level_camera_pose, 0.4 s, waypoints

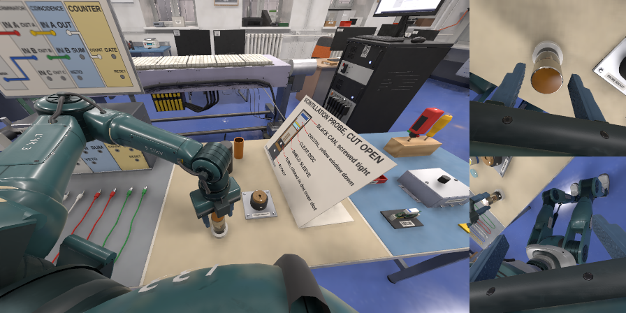R 355 225 63, -51 85 15, 76 52 -38, 110. L -46 413 219, -1 100 0, 88 1 47, 57. Base. Head 18 41. Camera 499, 0 66 75, 100 0 0
R589556266449585515576552462110 L489603305499600500588501547057 B500500500 E500500

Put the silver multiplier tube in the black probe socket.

L488605305500600500589500546031
